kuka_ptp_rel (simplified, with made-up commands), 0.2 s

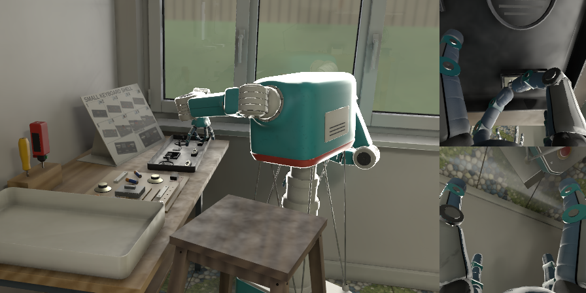R joints -31 6 -16 133 0 -98 0, 152 -253 553, -2 2 -100, 99 13 -2, 126, tips 0 -73 123, 72 0 123, 0 72 123, -72 0 123. L joints 82 16 -66 65 -106 87 52, 534 8 754, 4 -4 -100, 98 -18 5, 4, tips 0 8 111, 75 0 122, 0 -9 111, -75 0 122. Torso joints 312. Base. Camera -731 1392 1291, 61 -74 -29, -76 -64 3

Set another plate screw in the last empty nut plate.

L: GRIP(9.1)
L: SET_thumb({thumb_x 0.0, thumb_y 4.1, thumb_z 1.0})
L: SET_middle({middle_x 0.0, middle_y -4.1, middle_z 1.2})
